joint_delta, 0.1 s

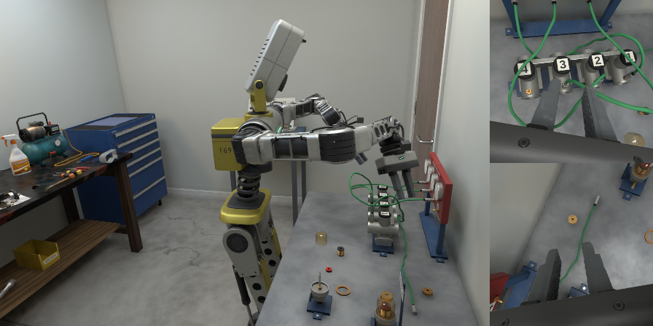R joints 100 30 -99 94 73 -102 -59, 513 -195 274, 25 -43 -87, -86 -51 0, 26. L joints 91 60 -91 138 57 -67 60, 413 134 267, 57 -28 -77, -43 -90 1, 26. Torso joints 474. Base. Camera 306 -1204 725, -25 91 -32, 97 24 -7

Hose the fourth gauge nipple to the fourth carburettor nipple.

R500571491511504486532500 L564488504482652464444500 T499 B500500500
